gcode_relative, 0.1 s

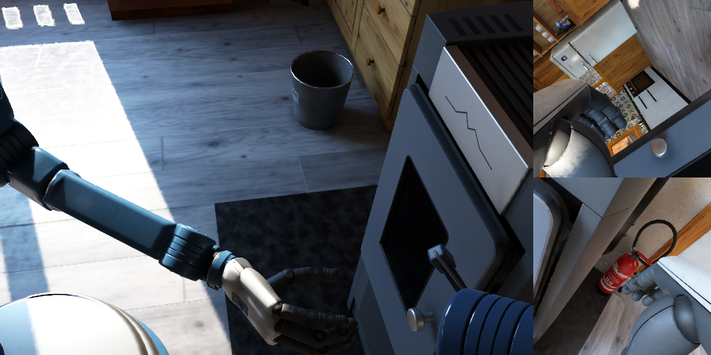R 779 -293 791, 0 0 -100, 100 0 0, 136, tips 21 -15 175, 30 148 177, 6 149 178, -18 150 173, -40 147 146. L 629 -63 648, 100 0 -2, 0 100 3, 87, tips 22 -12 176, 30 -120 178, 5 -121 178, -18 -121 173, -39 -124 155. Camera 432 -455 1431, 12 66 -74, 99 -16 2

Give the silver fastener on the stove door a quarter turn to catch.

T1 G91 G1 X0.0 Y0.1 Z0.0
T2 G91 G1 X-0.3 Y0.4 Z0.2 A0.0 B0.0 C0.0 S87.0
